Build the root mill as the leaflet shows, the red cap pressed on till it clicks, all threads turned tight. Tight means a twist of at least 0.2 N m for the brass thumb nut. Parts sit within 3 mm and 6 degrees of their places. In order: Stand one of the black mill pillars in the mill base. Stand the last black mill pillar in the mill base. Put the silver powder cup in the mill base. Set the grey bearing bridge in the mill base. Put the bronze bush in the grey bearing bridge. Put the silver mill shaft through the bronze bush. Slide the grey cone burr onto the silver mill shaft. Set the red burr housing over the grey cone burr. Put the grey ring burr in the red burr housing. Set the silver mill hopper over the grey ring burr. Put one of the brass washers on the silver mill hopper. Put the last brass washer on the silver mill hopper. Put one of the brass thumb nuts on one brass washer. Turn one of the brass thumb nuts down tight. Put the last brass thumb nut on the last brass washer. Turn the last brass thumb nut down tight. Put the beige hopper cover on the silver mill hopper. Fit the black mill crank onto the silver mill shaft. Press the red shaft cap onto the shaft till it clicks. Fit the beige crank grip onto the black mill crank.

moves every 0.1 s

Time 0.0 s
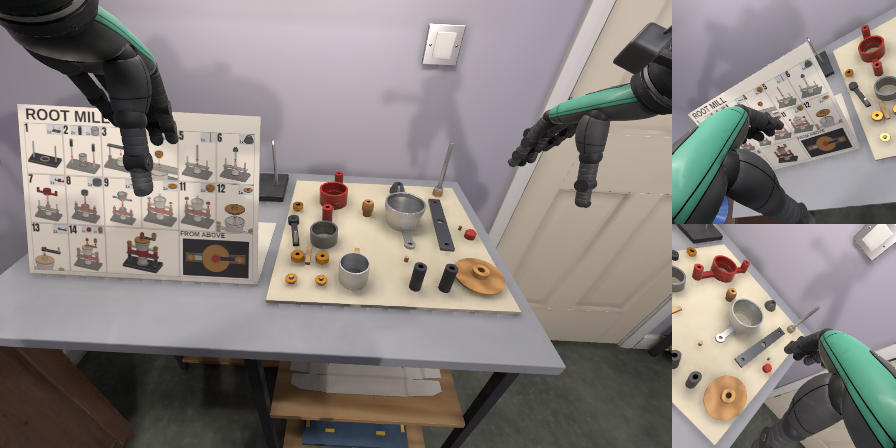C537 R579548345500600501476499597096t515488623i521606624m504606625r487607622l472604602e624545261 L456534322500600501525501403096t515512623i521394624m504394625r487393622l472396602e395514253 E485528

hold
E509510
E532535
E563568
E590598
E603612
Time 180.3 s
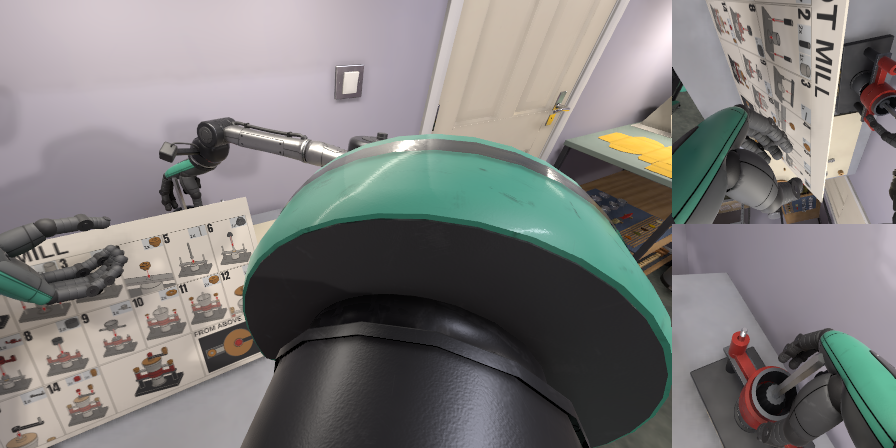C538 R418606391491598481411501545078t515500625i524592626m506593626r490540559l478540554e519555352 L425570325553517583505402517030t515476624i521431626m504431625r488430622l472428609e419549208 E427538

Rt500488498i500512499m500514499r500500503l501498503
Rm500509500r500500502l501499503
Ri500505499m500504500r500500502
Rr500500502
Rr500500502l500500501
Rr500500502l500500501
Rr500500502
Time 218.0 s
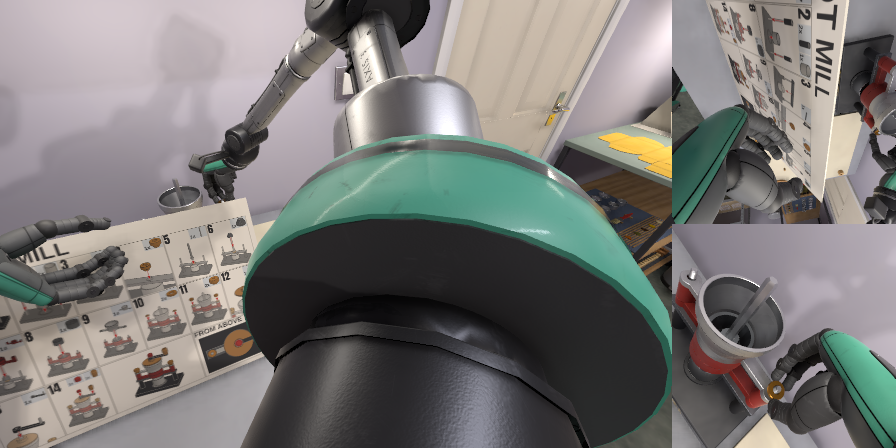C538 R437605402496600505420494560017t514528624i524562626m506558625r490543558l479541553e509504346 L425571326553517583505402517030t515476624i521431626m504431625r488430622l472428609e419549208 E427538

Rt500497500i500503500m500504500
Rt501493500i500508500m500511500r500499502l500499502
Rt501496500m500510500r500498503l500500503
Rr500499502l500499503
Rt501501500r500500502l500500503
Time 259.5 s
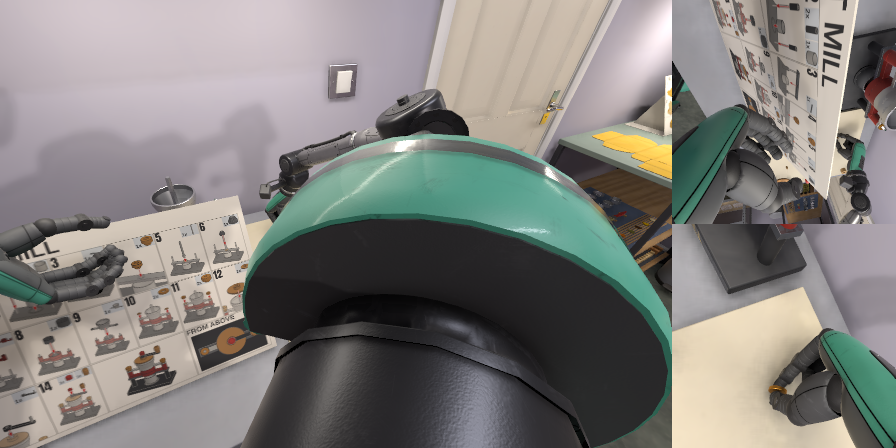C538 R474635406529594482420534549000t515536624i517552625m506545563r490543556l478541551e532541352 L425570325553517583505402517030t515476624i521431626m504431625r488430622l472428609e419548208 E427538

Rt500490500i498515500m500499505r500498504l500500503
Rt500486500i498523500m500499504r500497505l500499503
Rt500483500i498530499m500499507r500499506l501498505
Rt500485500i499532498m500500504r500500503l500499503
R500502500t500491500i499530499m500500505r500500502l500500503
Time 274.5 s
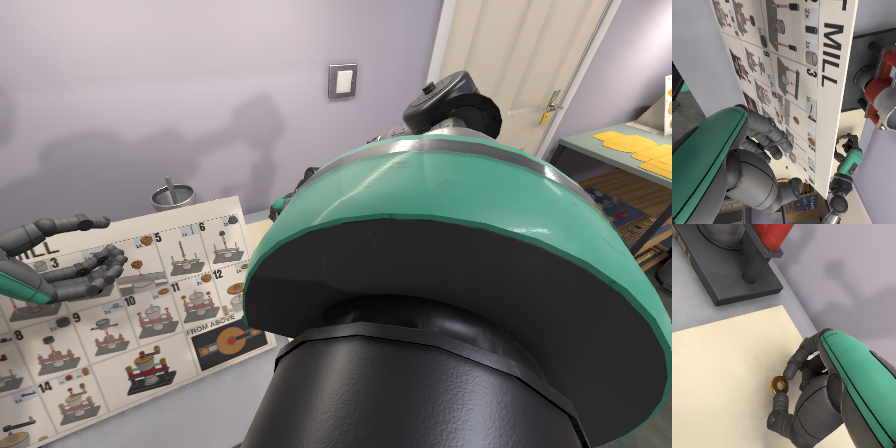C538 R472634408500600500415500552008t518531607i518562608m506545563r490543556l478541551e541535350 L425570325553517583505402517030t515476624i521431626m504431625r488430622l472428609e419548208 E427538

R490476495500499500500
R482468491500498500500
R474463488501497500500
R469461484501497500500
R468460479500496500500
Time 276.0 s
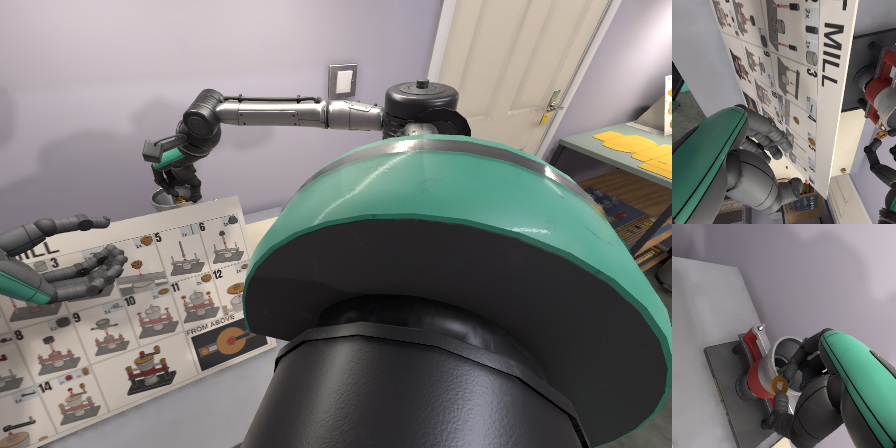C538 R423591380499600504407498538008t518531607i518562608m506545563r490543556l478541551e529539353 L425570325553517583505402517030t515476624i521431626m504431625r488430622l472428609e419548208 E427538

R448498490501497500500e451529502
R450506497501497501500
R455512505501497501500
R466523511501497501500
R476527514502498501500
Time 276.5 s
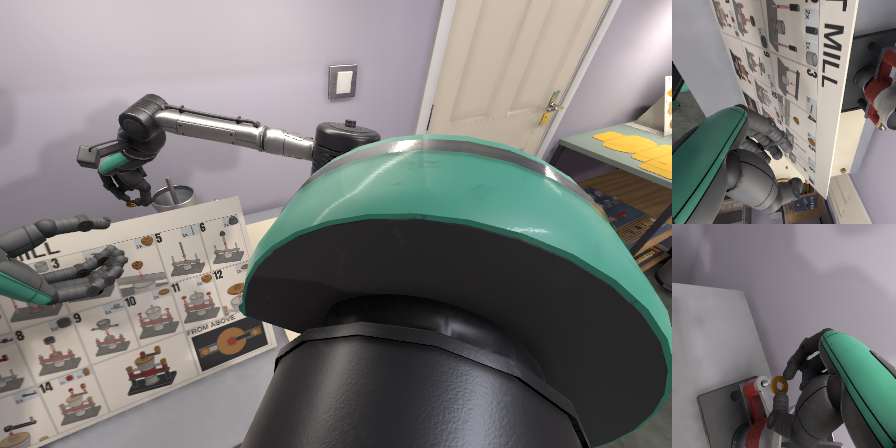C538 R399595379499600504405498532008t518531607i518562608m506545563r490543556l478541551e506552352 L425571326553517583505402517030t515476624i521431626m504431625r488430622l472428609e420549208 E427538

R487525512
R495518507
R500510503
hold
hold
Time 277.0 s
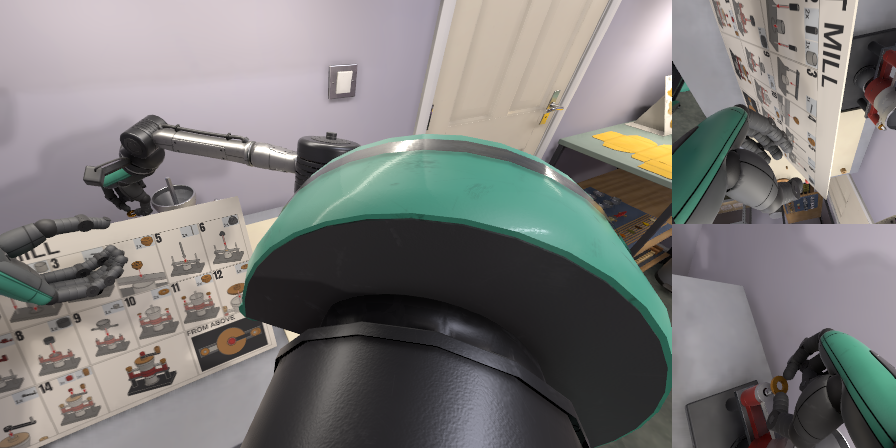C538 R395603382499600506405497531008t518531607i518562608m506545563r490543556l478541551e501555350 L425570326553517583505402517030t515476624i521431626m504431625r488430622l472428609e419549208 E427538

hold
R501501500
R502503500
R502503500
R501503500
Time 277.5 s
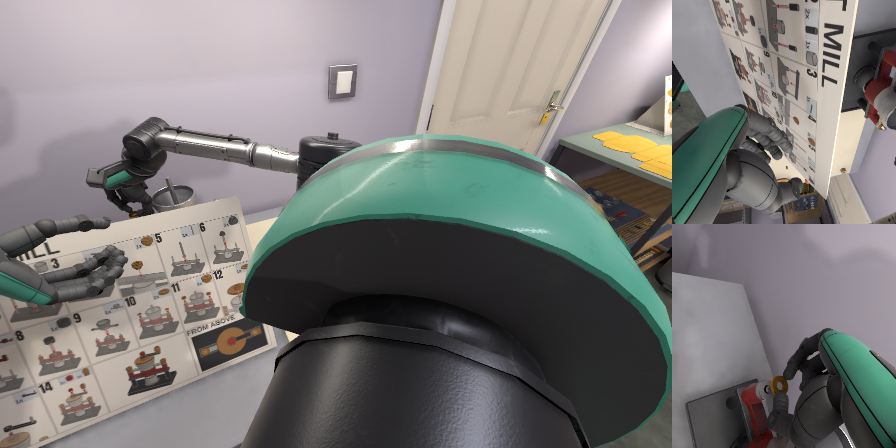C538 R396604383499600506405497532008t518531607i518562608m506545563r490543556l478541551e502555350 L425570326553517583505402517030t515476624i521431626m504431625r488430622l472428609e419549208 E427538

hold
hold
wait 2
R501501499
R501502499
R500503499
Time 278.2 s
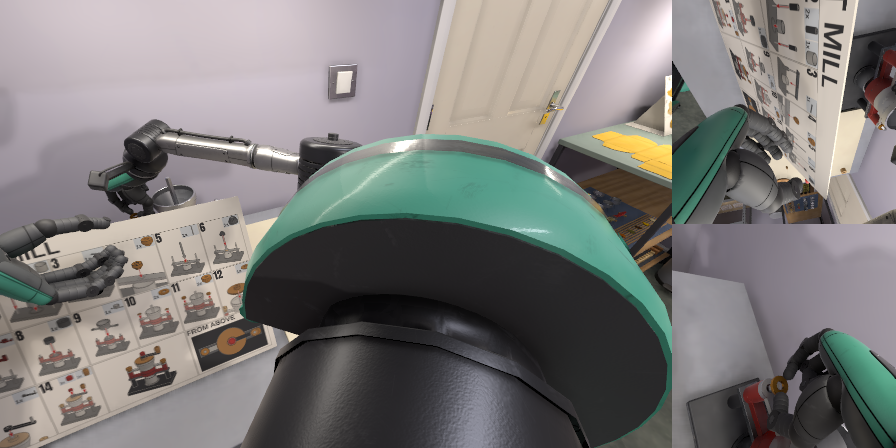C538 R396605382499600506405497532008t518531607i518562608m506545563r490543556l478541551e502556350 L425570326553517583505402517030t515476624i521431626m504431625r488430622l472428609e419549208 E427538

R500503499
hold
R500501500
hold
R500500500
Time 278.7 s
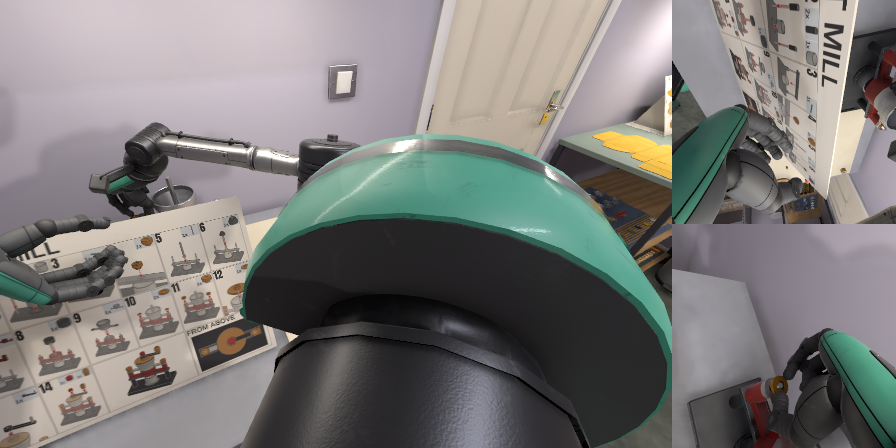C538 R396606382499600506405497531008t518531607i518562608m506545563r490543556l478541551e502556350 L425570326553517583505402517030t515476624i521431626m504431625r488430622l472428609e419549208 E427538

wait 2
R500500500
R500501500
R500502500
R501503500
hold
R500501500
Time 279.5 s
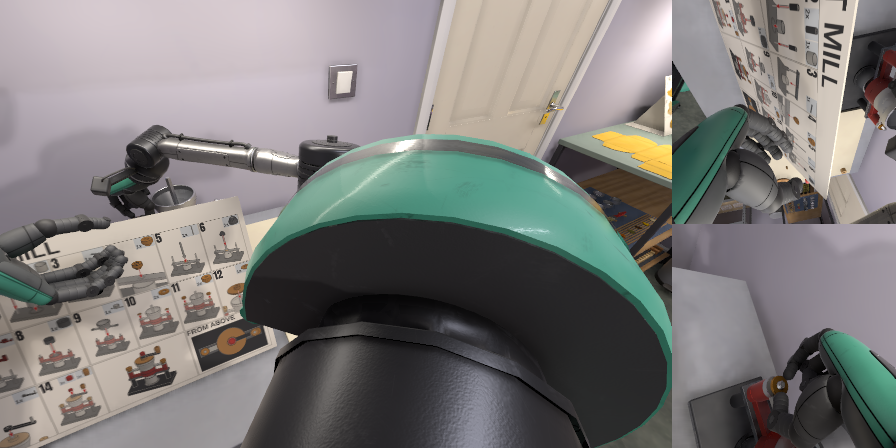C538 R396607382499600506405497532008t518531607i518562608m506545563r490543556l478541551e502556350 L425570326553517583505402517030t515476624i521431626m504431625r488430622l472428609e419549208 E427538

R500500500
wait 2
Rt500503499i501497499
Rt501500500i500499500
Rt500499500i500501500
Rt500498500i500502500
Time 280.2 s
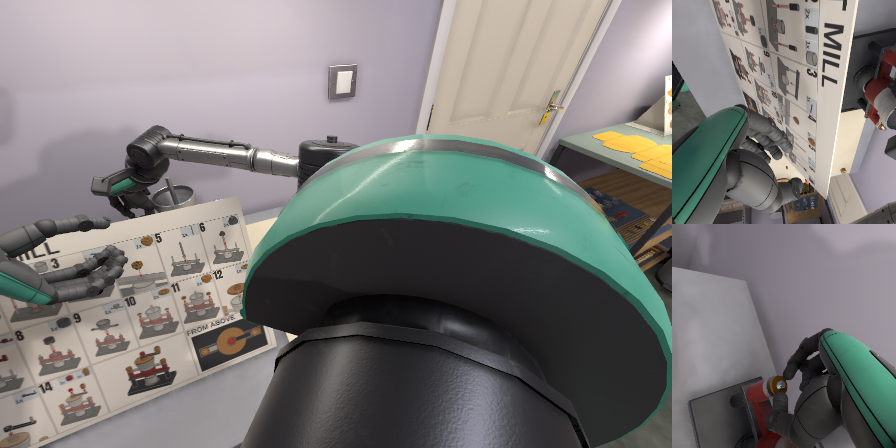C538 R396607382499600506405497532008t518530607i518562608m506545563r490543556l478541551e502557350 L425570326553517583505402517030t515476624i521431626m504431625r488430622l472428609e419549208 E427538

Rt499497500i499504500m500500501
Rt499496500i499505500m500499505r500499502l501498503
Rm500500506r500498506l501498505
Rm500500506r500499504
Rm500500505r500497504
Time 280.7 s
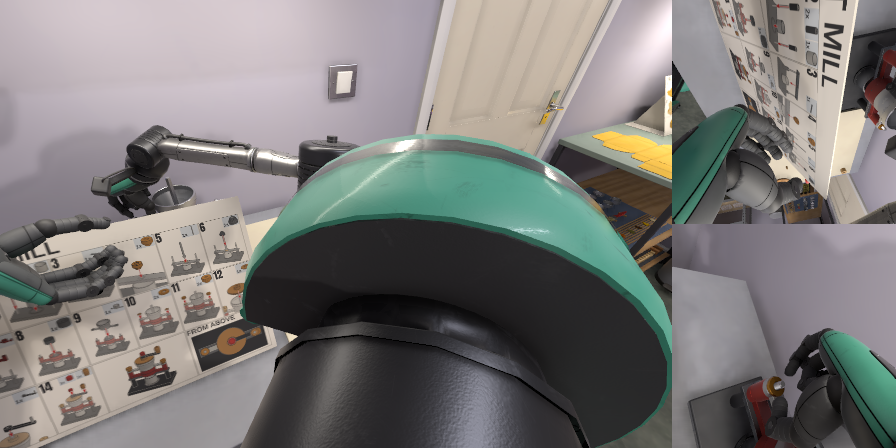C538 R396607382499600506405497532015t517526607i517567608m506545569r490541561l479539555e502557350 L425570326553517583505402517030t515476624i521431626m504431625r488430622l472428609e419549208 E427538

Rt500501500m500499504r500498504l500500502
Rm500499503
Rm500499502l500500502
R500496500r500501501l500500502
R500491500r500501501
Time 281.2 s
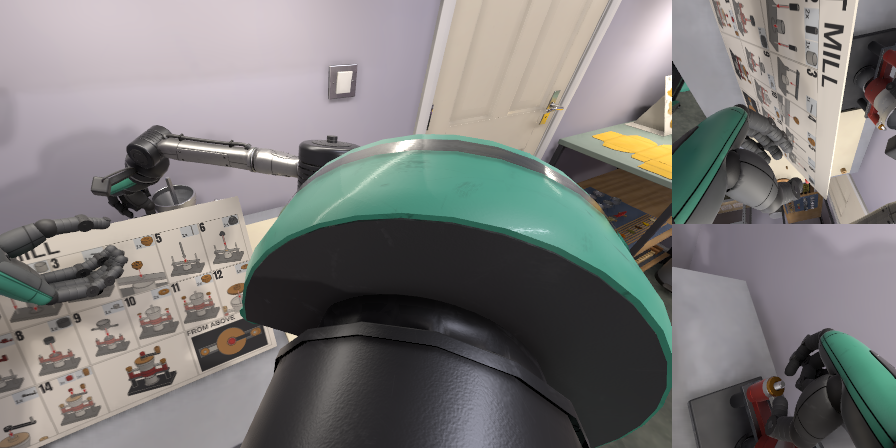C538 R396607382499600506405497532014t517527607i517567608m506543574r490539565l478539558e502556350 L425570326553517583505402517030t515476624i521431626m504431625r488430622l472428609e419549208 E427538

R499483499r500501501
R498474498r500500501
R497472498
R497478498
R498487498
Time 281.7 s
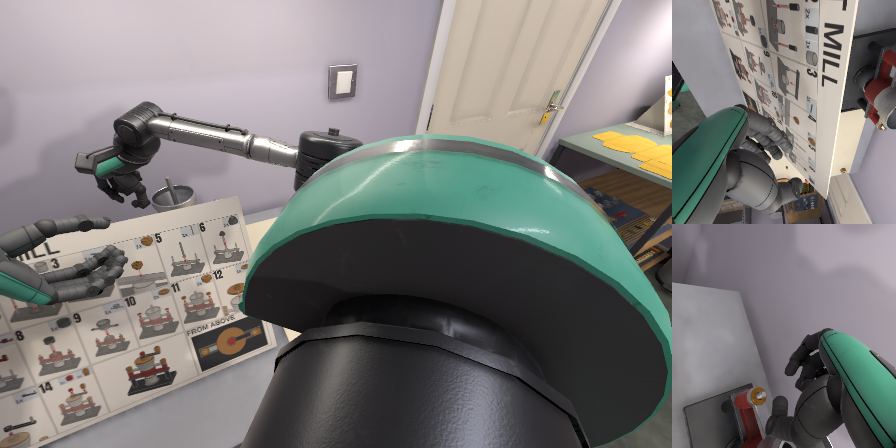C538 R395596382499600506405497532014t517527607i517567608m506543574r490540566l478539559e501554351 L425570326553517583505402517030t515476624i521431626m504431625r488430622l472428609e419549208 E427538

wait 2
R500500500
hold
Rt500499501i500501502m500500501
Rt501493508i500509510m499501512
Rt500480516i502523517m498515535
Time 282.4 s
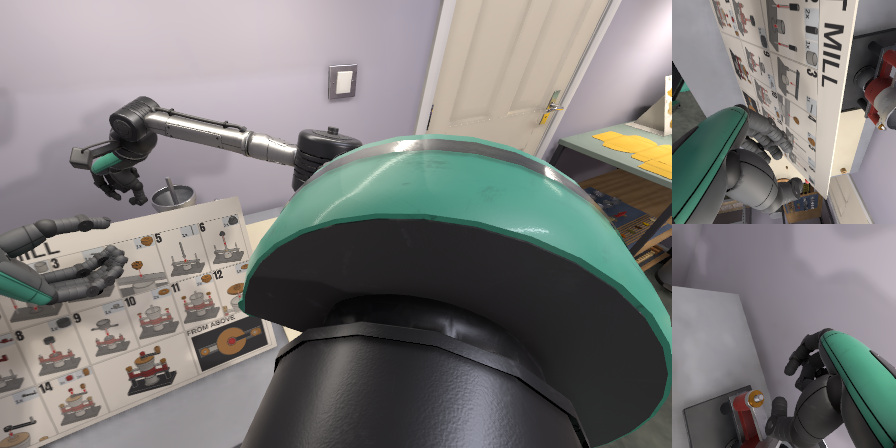C538 R395595382499600506405497532017t517525610i517571612m506543578r490540566l478539559e501553351 L425570326553517583505402517030t515476624i521431626m504431625r488430622l472428609e419549208 E427538

Rt501471515i502532513m499537546
Rt499471507i505526504m501557535
Ri506512499m502541515
Rt498493499i504504499m501524501
Rt498496499m500511499
